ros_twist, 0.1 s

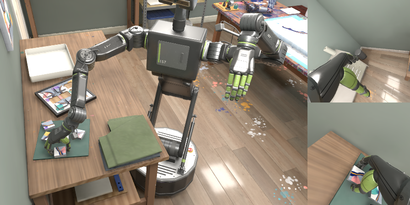R 642 -377 827, 1 1 -100, 53 -85 -1, 57, tips 15 11 125, 24 83 125, 7 83 125, -10 40 66, -21 39 60. L 498 299 1294, 0 0 -100, -100 0 0, 96, tips 15 12 123, 21 -106 124, 4 -106 125, -13 -107 122, -28 -104 102. Base. Camera 1339 241 1871, -74 -19 -65, -30 95 6

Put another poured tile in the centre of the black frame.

right_twist: {linear: {x: 0.000, y: 0.000, z: 0.000}, angular: {x: 0.00, y: 0.00, z: 0.00}}
right_gripper: {position: 0.048}
right_thumb: {thumb_x: 0.000, thumb_y: 0.000, thumb_z: 0.000}
right_index: {index_x: 0.000, index_y: 0.000, index_z: 0.000}
right_middle: {middle_x: 0.000, middle_y: 0.000, middle_z: 0.000}
right_ring: {ring_x: 0.000, ring_y: 0.000, ring_z: 0.000}
right_little: {little_x: 0.000, little_y: 0.000, little_z: 0.000}
left_twist: {linear: {x: 0.000, y: 0.000, z: 0.000}, angular: {x: 0.00, y: 0.00, z: 0.00}}
left_gripper: {position: 0.096}
left_thumb: {thumb_x: 0.000, thumb_y: 0.000, thumb_z: 0.000}
left_index: {index_x: 0.000, index_y: 0.000, index_z: 0.000}
left_middle: {middle_x: 0.000, middle_y: 0.000, middle_z: 0.000}
left_ring: {ring_x: 0.000, ring_y: 0.000, ring_z: 0.000}
left_little: {little_x: 0.000, little_y: 0.000, little_z: 0.000}
cmd_vel: {linear: {x: 0.000, y: 0.000}, angular: {z: 0.00}}
